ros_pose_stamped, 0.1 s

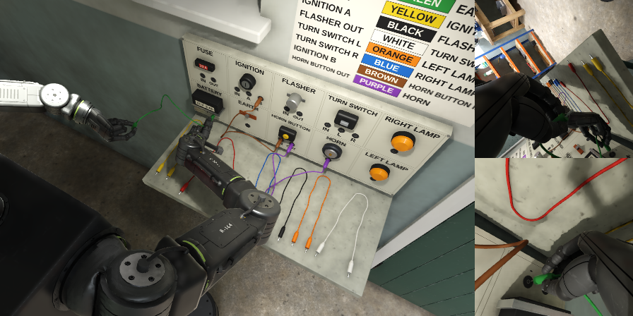R 602 41 74, 98 19 4, -2 31 -95, 3, tips 11 29 104, 20 45 105, 5 45 105, -9 36 47, -18 35 43. L 418 182 161, 77 -50 -39, 62 72 30, 7, tips 13 -28 105, 20 -48 105, 5 -48 105, -9 -35 47, -18 -35 43. Base. Camera 82 -361 868, 47 27 -84, 49 -87 -1
right_pose: {position: {x: 0.6023, y: 0.0409, z: 0.0740}, orientation: {x: -0.458, y: 0.518, z: -0.368, w: 0.622}}
right_gripper: {position: 0.0034}
right_thumb: {thumb_x: 0.0113, thumb_y: 0.0290, thumb_z: 0.1043}
right_index: {index_x: 0.0204, index_y: 0.0453, index_z: 0.1051}
right_middle: {middle_x: 0.0047, middle_y: 0.0446, middle_z: 0.1049}
right_ring: {ring_x: -0.0087, ring_y: 0.0359, ring_z: 0.0473}
right_little: {little_x: -0.0182, little_y: 0.0348, little_z: 0.0429}
left_pose: {position: {x: 0.4179, y: 0.1823, z: 0.1611}, orientation: {x: 0.365, y: 0.750, z: -0.069, w: 0.547}}
left_gripper: {position: 0.0068}
left_thumb: {thumb_x: 0.0129, thumb_y: -0.0281, thumb_z: 0.1045}
left_index: {index_x: 0.0203, index_y: -0.0475, index_z: 0.1049}
left_middle: {middle_x: 0.0047, middle_y: -0.0476, middle_z: 0.1054}
left_ring: {ring_x: -0.0087, ring_y: -0.0351, ring_z: 0.0472}
left_little: {little_x: -0.0182, little_y: -0.0347, little_z: 0.0431}
base: {forward: 0.0000, left: 0.0000, turn_left: 0.000}

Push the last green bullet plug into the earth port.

right_pose: {position: {x: 0.6082, y: 0.0407, z: 0.0742}, orientation: {x: -0.456, y: 0.518, z: -0.369, w: 0.622}}
right_gripper: {position: 0.0000}
right_thumb: {thumb_x: 0.0121, thumb_y: 0.0398, thumb_z: 0.1012}
right_index: {index_x: 0.0193, index_y: 0.0416, index_z: 0.1031}
right_middle: {middle_x: 0.0044, middle_y: 0.0394, middle_z: 0.1021}
right_ring: {ring_x: -0.0088, ring_y: 0.0361, ring_z: 0.0472}
right_little: {little_x: -0.0178, little_y: 0.0347, little_z: 0.0429}
left_pose: {position: {x: 0.4178, y: 0.1823, z: 0.1612}, orientation: {x: 0.365, y: 0.750, z: -0.069, w: 0.547}}
left_gripper: {position: 0.0000}
left_thumb: {thumb_x: 0.0133, thumb_y: -0.0414, thumb_z: 0.1004}
left_index: {index_x: 0.0190, index_y: -0.0416, index_z: 0.1026}
left_middle: {middle_x: 0.0044, middle_y: -0.0413, middle_z: 0.1024}
left_ring: {ring_x: -0.0089, ring_y: -0.0353, ring_z: 0.0470}
left_little: {little_x: -0.0179, little_y: -0.0348, little_z: 0.0430}
